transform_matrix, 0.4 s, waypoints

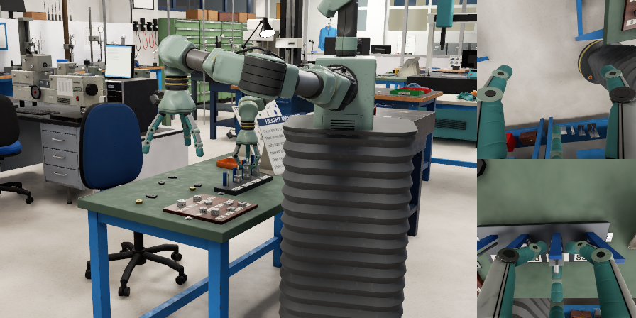R 421 -423 69, 1 2 -100, -79 -61 -2, 35, tips 0 -26 147, 22 12 147, -22 13 147. L 424 419 304, 0 0 -100, 0 -100 0, 142, tips 0 82 147, 71 -41 147, -71 -41 147. Base. Camera -39 1744 582, 22 -95 -22, -97 -22 1
right matrix: 0.615 -0.788 0.008 0.421 -0.788 -0.615 0.018 -0.423 -0.010 -0.017 -1.000 0.069; gripper: 0.035; thumb: 0.000 -0.026 0.147; index: 0.022 0.012 0.147; middle: -0.022 0.013 0.147
left matrix: 1.000 0.001 -0.002 0.424 0.001 -1.000 0.001 0.419 -0.002 -0.001 -1.000 0.304; gripper: 0.142; thumb: 0.000 0.082 0.147; index: 0.071 -0.041 0.147; middle: -0.071 -0.041 0.147
base: 0.000 0.000 0.000

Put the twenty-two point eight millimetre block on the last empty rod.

right matrix: 0.615 -0.788 0.008 0.421 -0.788 -0.615 0.018 -0.422 -0.010 -0.017 -1.000 0.073; gripper: 0.040; thumb: 0.000 -0.028 0.147; index: 0.025 0.014 0.147; middle: -0.024 0.014 0.147
left matrix: 1.000 0.001 -0.002 0.424 0.001 -1.000 -0.001 0.419 -0.002 0.001 -1.000 0.304
